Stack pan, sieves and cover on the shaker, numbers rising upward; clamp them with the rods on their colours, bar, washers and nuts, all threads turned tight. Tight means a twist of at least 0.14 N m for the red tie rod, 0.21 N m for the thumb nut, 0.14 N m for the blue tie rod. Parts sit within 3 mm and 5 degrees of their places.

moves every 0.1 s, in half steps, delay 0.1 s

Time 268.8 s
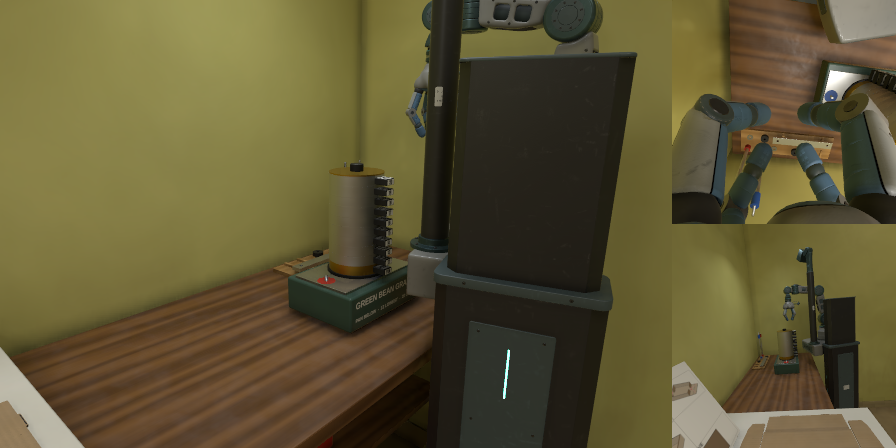C516 R559523548500600499402500482044t500469658i532500657m500531657r468500657e617464505

hold
hold
hold
hold
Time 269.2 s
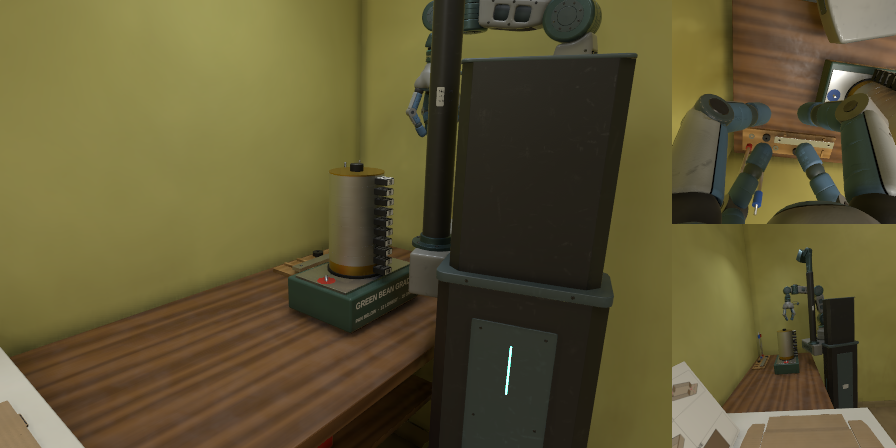C516 R560522549500600500402500482044t500469658i532500657m500531657r468500657e618464508

R492520509500484500500
R482540521500464500500
R462548545500440500500
R442544565500422500500
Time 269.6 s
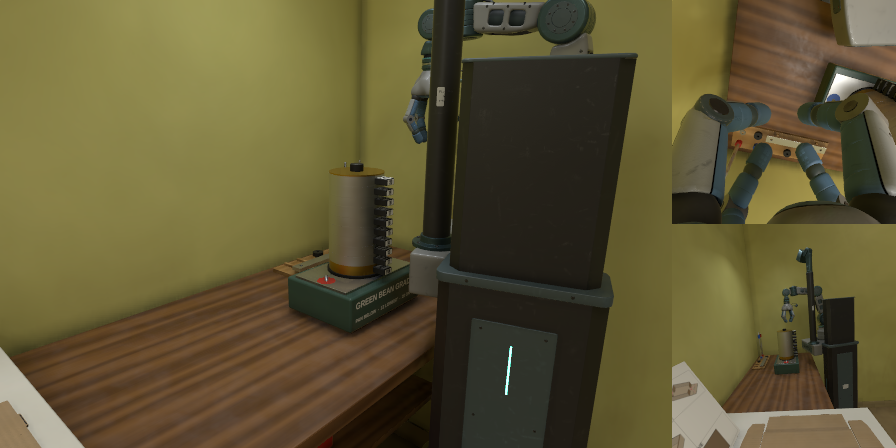C516 R557528553500600499407500464044t500469658i532500657m500531657r469500657e616465509

R429538578502414501500
R423530584502412501500
R423524586502412501500
R421520587502414501500
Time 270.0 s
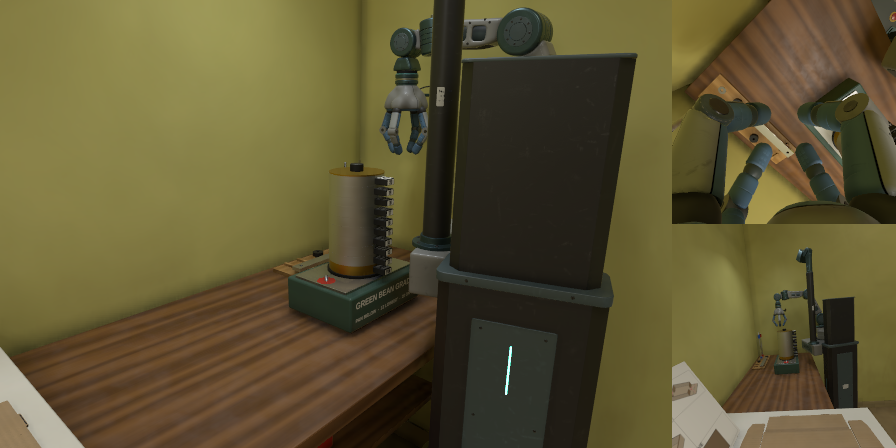C516 R542535569501600499447499416044t500469658i532500657m500531657r469500657e600469523

R421518587502418501500
R421514587502428501500e414556575
R421514587502454501500
R422514588502478501500
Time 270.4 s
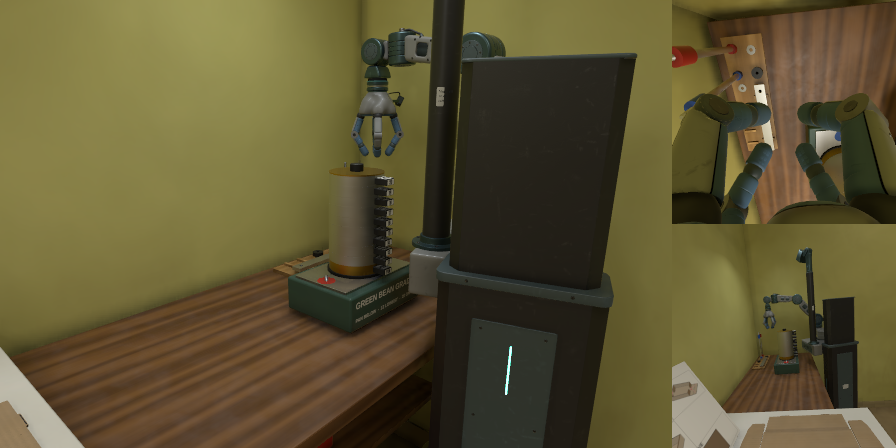C516 R525539588501600499500499400044t500469658i532500657m500531657r469500657e581479540

R423512584
R426510579
R442508565
R459508545
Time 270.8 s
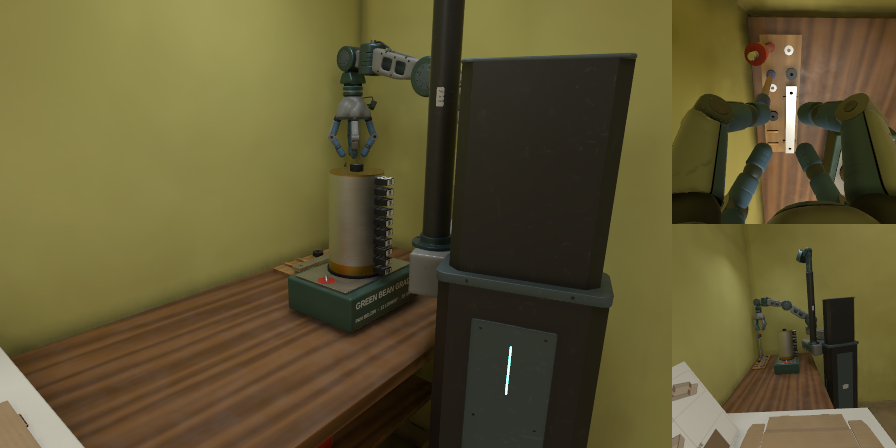C516 R509542605501600499506499400044t500469658i532500657m500531657r469500657e560491554

R480504523
hold
hold
hold
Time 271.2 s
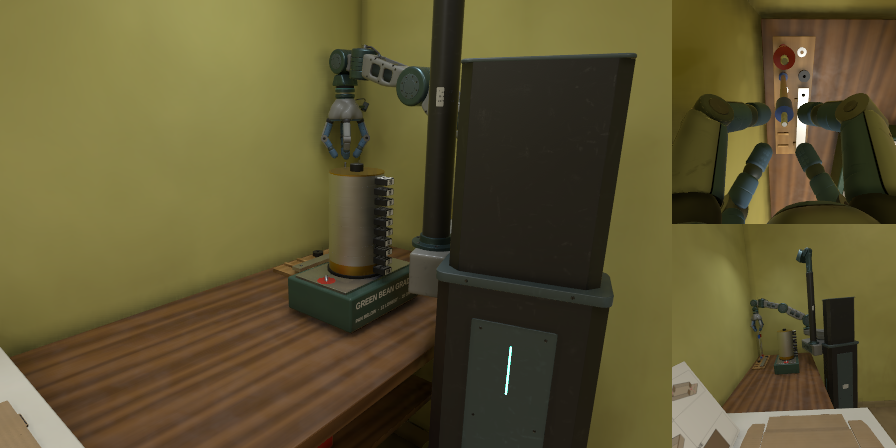C516 R505543610501600499505499400044t500469658i532500657m500531657r469500657e552496558

R499524497
R499548497
R501554498
R500548500
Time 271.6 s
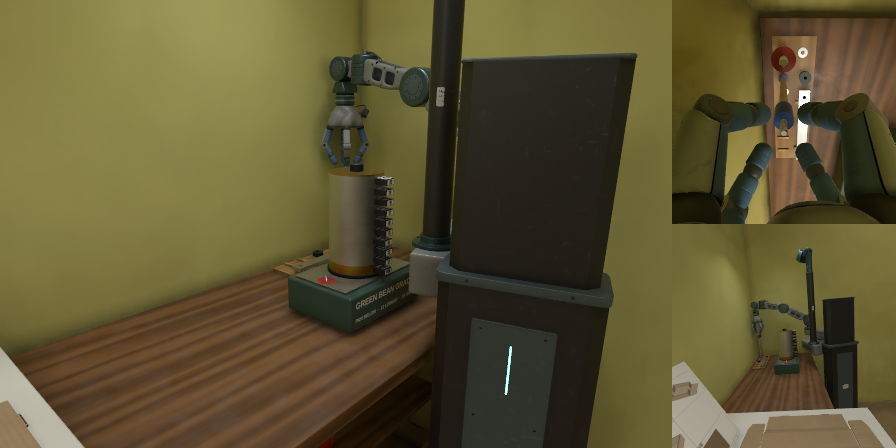C516 R505550609501600500505500400044t500469658i532500657m500531657r469500657e554497558

R499536497e512516503
R501524498e510516506
R502512501
R500506500
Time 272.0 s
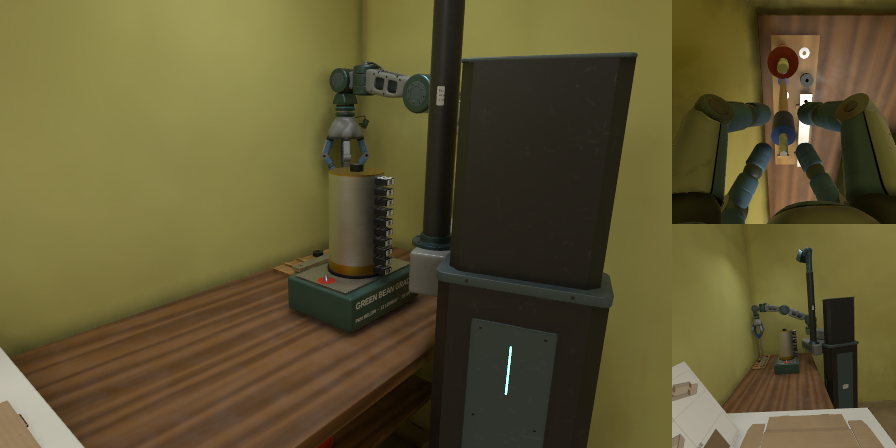C516 R505557609501600500505500400044t500469658i532500657m500531657r469500657e556501559

hold
hold
Rt500505500i495500500m500496500r505500500
hold
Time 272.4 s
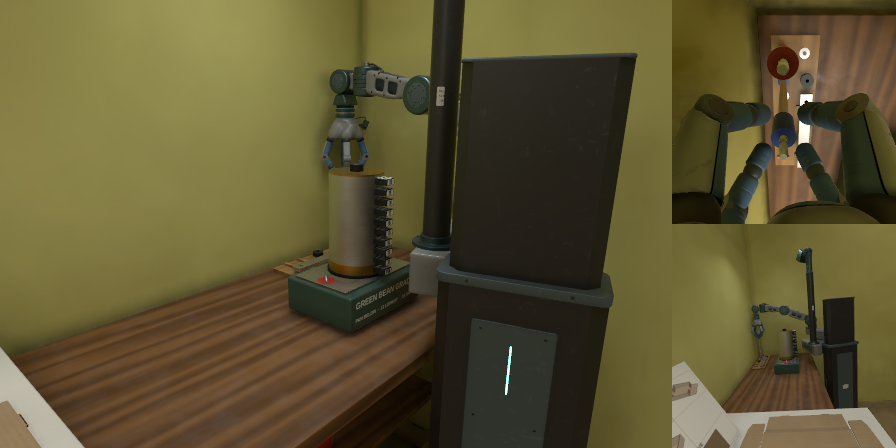C516 R505557609501600500505500400044t500469658i532500657m500531657r469500657e556501559

Rt500505500m500496500
Rt500505500i495500500m500496500r505500500
Rt500505500i495500500m500496500r505500500
Rt500505500i495500500m500496500
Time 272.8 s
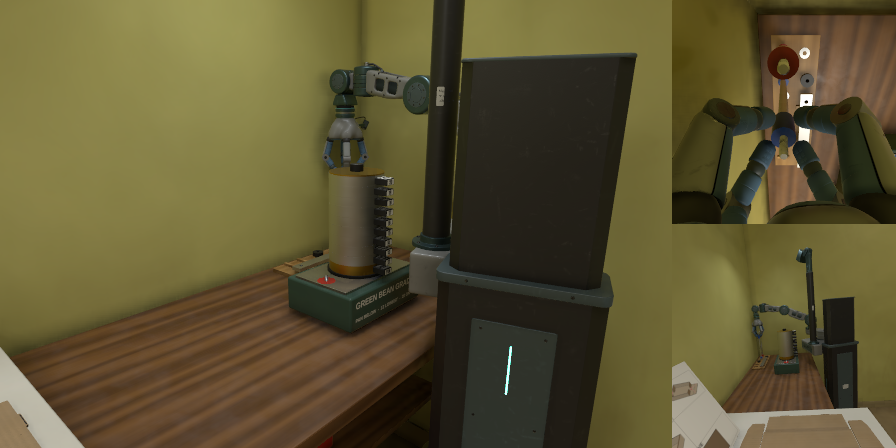C516 R505557609501600500505500400032t500476658i526500657m500526657r475500657e556501559

Rt500506500i495500500m500496500r505500500
Rt500506500i495500500m500496500r505500500
Rt500506499i495500500m500496500r505500500
Rt500501499i499500500m500500501r501500500
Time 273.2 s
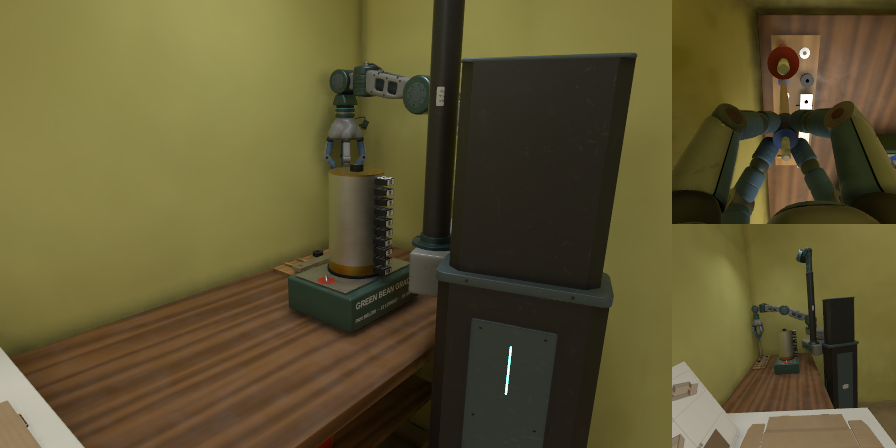C516 R505557609501600500505500400022t500482658i520500658m500523658r480500658e556501559

Rt500508495i488500494m500488494r512500494
R500500500t500516491i476500486m500476486r524500486
R500496500t500522487i469500479m500468479r531500479
R500474500t500521488i470500480m500470481r530500480
R501452498r530500481
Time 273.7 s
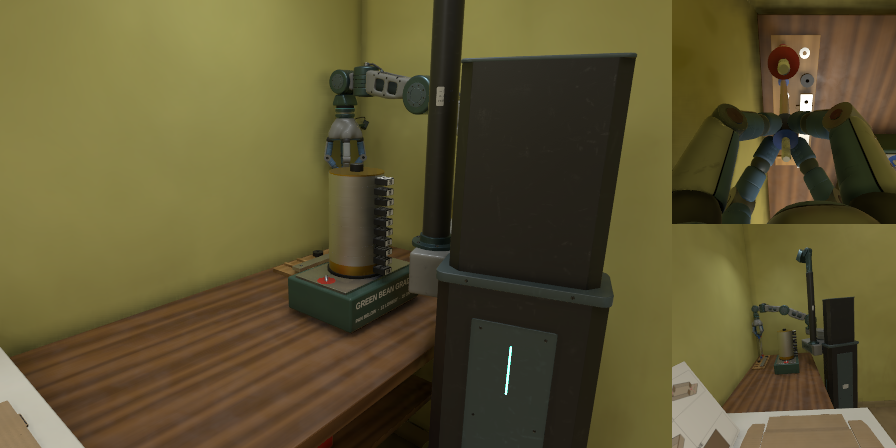C516 R505557609501600500505500400018t500484657i518500657m500521657r481500657e556501559

R505450492i471500481
R515458481500498500500
R536468459500494500500e550454477
R554474435500488500500
